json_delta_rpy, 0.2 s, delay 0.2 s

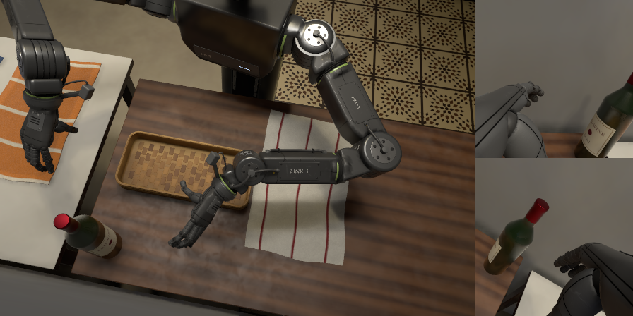R 548 -206 286, 0 0 -100, 100 0 0, 81, tips 13 -10 103, 18 89 104, 3 90 105, -11 90 102, -24 88 86. L 566 51 187, 27 -83 -48, -96 -28 -4, 81, tips 12 31 89, 18 -110 89, 3 -111 91, -11 -111 88, -26 -105 69. Base. Camera 700 243 973, -37 -13 -92, -37 93 2

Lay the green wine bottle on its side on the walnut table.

{"left": {"position": {"x": -1.0, "y": 0.1, "z": 0.7}}}
